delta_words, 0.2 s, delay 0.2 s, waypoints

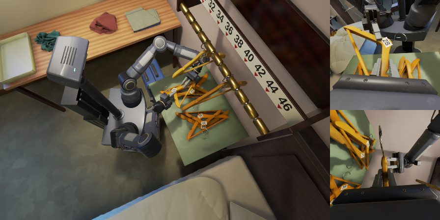R 25 994 455, 65 27 71, -8 -91 42, 14. L 90 1010 522, -61 49 -62, -48 38 79, 21. Base. Camera 1966, -4 95 32, 100 4 0

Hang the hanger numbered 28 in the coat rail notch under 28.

R right 0 close 14 L right 0 tipaway 0 open 29 B500501499
